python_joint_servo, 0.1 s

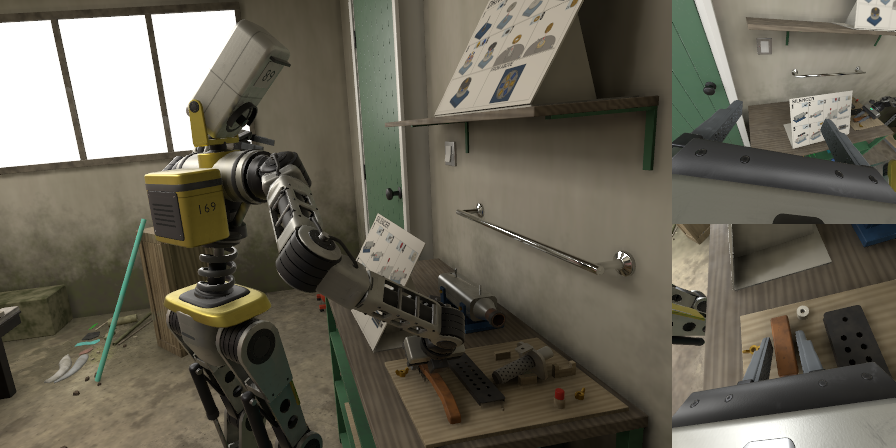R joints 118 134 -146 88 -60 60 -109, 167 -472 36, 45 52 -73, 76 -65 0, 33. L joints 35 52 19 117 -73 86 -23, 402 257 519, 51 -80 -30, -86 -49 -14, 110. Torso joints 468. Base. Camera -574 -920 552, 72 65 -21, 65 -75 -9
right.servo_j([2.054, 2.342, -2.541, 1.528, -1.045, 1.042, -1.895])
right.gripper.move(0.033)
left.servo_j([0.614, 0.901, 0.326, 2.041, -1.274, 1.494, -0.394])
left.gripper.move(0.110)
torso.move(0.468)
base.move(0.000, 0.000, 0.000)

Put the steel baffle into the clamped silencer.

right.servo_j([2.017, 2.342, -2.504, 1.560, -1.039, 1.046, -1.879])
left.servo_j([0.613, 0.901, 0.328, 2.041, -1.273, 1.495, -0.395])
